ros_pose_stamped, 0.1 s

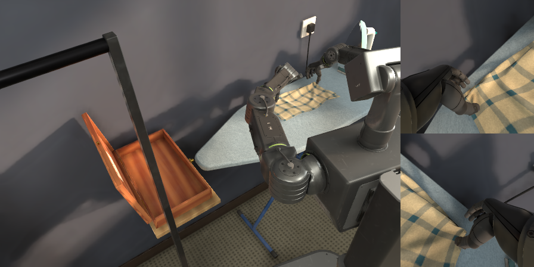R 723 -299 44, 0 0 -100, 98 20 0, 46, tips 13 10 104, 18 68 105, 3 69 105, -11 69 102, -23 70 91. L 674 -57 43, 0 0 -100, -98 -19 0, 46, tips 13 -10 104, 18 -69 105, 3 -68 105, -11 -69 102, -23 -70 92. Base. Camera -351 504 880, 73 -14 -67, -28 -95 -11
right_pose: {position: {x: 0.7228, y: -0.2992, z: 0.0436}, orientation: {x: -0.634, y: -0.774, z: 0.001, w: 0.000}}
right_gripper: {position: 0.0459}
right_thumb: {thumb_x: 0.0125, thumb_y: 0.0102, thumb_z: 0.1043}
right_index: {index_x: 0.0177, index_y: 0.0684, index_z: 0.1051}
right_middle: {middle_x: 0.0033, middle_y: 0.0690, middle_z: 0.1052}
right_ring: {ring_x: -0.0109, ring_y: 0.0689, ring_z: 0.1020}
right_little: {little_x: -0.0230, little_y: 0.0698, little_z: 0.0914}
left_pose: {position: {x: 0.6742, y: -0.0568, z: 0.0434}, orientation: {x: -0.773, y: 0.635, z: 0.000, w: 0.001}}
left_gripper: {position: 0.0456}
left_thumb: {thumb_x: 0.0126, thumb_y: -0.0101, thumb_z: 0.1045}
left_index: {index_x: 0.0178, index_y: -0.0686, index_z: 0.1051}
left_middle: {middle_x: 0.0030, middle_y: -0.0681, middle_z: 0.1053}
left_ring: {ring_x: -0.0107, ring_y: -0.0689, ring_z: 0.1019}
left_little: {little_x: -0.0232, little_y: -0.0704, little_z: 0.0916}
base: {forward: 0.0000, left: 0.0000, turn_left: 0.000}

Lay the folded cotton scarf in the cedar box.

right_pose: {position: {x: 0.7227, y: -0.2950, z: 0.0246}, orientation: {x: -0.649, y: -0.761, z: 0.001, w: 0.001}}
right_gripper: {position: 0.0368}
right_thumb: {thumb_x: 0.0125, thumb_y: 0.0146, thumb_z: 0.1042}
right_index: {index_x: 0.0177, index_y: 0.0633, index_z: 0.1051}
right_middle: {middle_x: 0.0033, middle_y: 0.0639, middle_z: 0.1052}
right_ring: {ring_x: -0.0109, ring_y: 0.0640, ring_z: 0.1020}
right_little: {little_x: -0.0230, little_y: 0.0639, little_z: 0.0914}
left_pose: {position: {x: 0.6842, y: -0.0555, z: 0.0247}, orientation: {x: -0.761, y: 0.648, z: 0.000, w: 0.001}}
left_gripper: {position: 0.0366}
left_thumb: {thumb_x: 0.0125, thumb_y: -0.0145, thumb_z: 0.1045}
left_index: {index_x: 0.0178, index_y: -0.0635, index_z: 0.1051}
left_middle: {middle_x: 0.0030, middle_y: -0.0631, middle_z: 0.1053}
left_ring: {ring_x: -0.0107, ring_y: -0.0638, ring_z: 0.1019}
left_little: {little_x: -0.0232, little_y: -0.0652, little_z: 0.0916}
base: {forward: 0.0001, left: 0.0001, turn_left: 0.000}
